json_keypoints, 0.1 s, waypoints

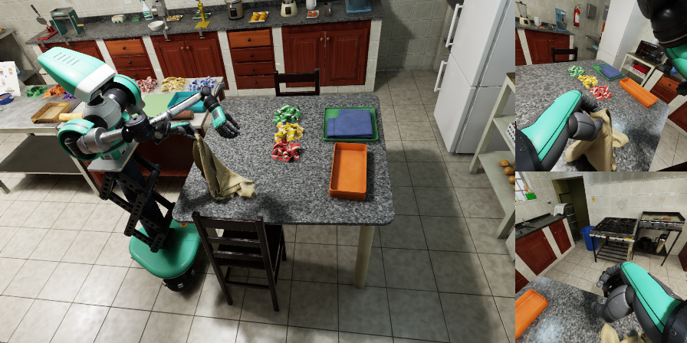R 680 -36 1221, 63 6 -77, 8 -100 0, 30, tips 14 25 124, 21 69 125, 4 69 125, -13 69 121, -28 71 109. L 443 13 1136, 70 -32 -63, -42 -91 0, 0, tips 10 -52 118, 20 -56 125, 2 -63 128, -13 -52 122, -28 -52 109. Base. Camera 1069 -1245 2109, -19 71 -68, 98 14 -13
{"right": {"points": [603.5, -42.4, 1313.2, 677.6, -11.0, 1220.8, 681.8, -60.4, 1220.7], "thumb": [14.5, 24.5, 124.2], "index": [21.1, 69.0, 125.3], "middle": [3.8, 69.2, 125.2], "ring": [-12.6, 69.4, 121.2], "little": [-27.9, 71.4, 109.0]}, "left": {"points": [358.8, 51.5, 1211.9, 439.1, 4.0, 1135.8, 447.4, 22.1, 1135.8], "thumb": [9.9, -52.2, 118.5], "index": [19.9, -55.9, 125.4], "middle": [1.9, -62.5, 127.6], "ring": [-13.0, -51.7, 121.9], "little": [-27.6, -52.4, 109.5]}, "base": [0.0, 0.0, 0.000]}

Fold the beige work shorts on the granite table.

{"right": {"points": [603.0, -42.4, 1313.7, 677.0, -10.6, 1221.3, 681.3, -60.7, 1221.2], "thumb": [14.6, 24.0, 124.2], "index": [21.1, 70.4, 125.2], "middle": [3.8, 69.4, 125.2], "ring": [-12.6, 71.0, 121.2], "little": [-27.9, 72.9, 109.0]}, "left": {"points": [358.6, 52.4, 1211.5, 438.9, 4.9, 1135.5, 447.2, 23.1, 1135.5], "thumb": [19.6, -72.2, 106.4], "index": [19.8, -34.5, 115.2], "middle": [4.3, -45.4, 119.5], "ring": [-12.6, -51.1, 121.9], "little": [-27.8, -53.7, 109.5]}, "base": [0.4, 0.6, -0.001]}
